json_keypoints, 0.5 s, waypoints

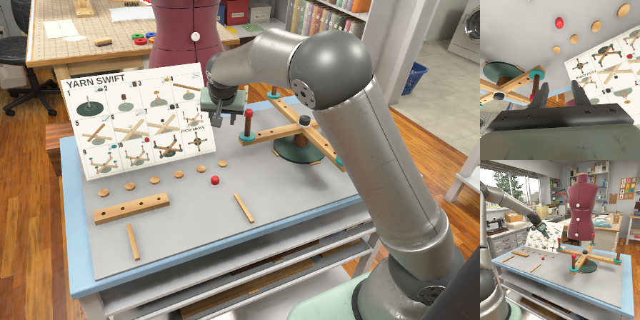R 628 128 214, 46 -19 -87, 44 90 3, 46. Base. Camera -119 446 714, 70 -36 -62, -42 -91 5
{"arm": {"points": [573.3, 151.6, 318.2, 613.9, 99.1, 213.0, 642.9, 157.8, 215.3]}, "base": [0.0, 0.0, 0.000]}

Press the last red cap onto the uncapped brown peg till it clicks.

{"arm": {"points": [563.6, 190.0, 171.4, 579.2, 136.8, 60.1, 619.2, 188.7, 60.2]}}
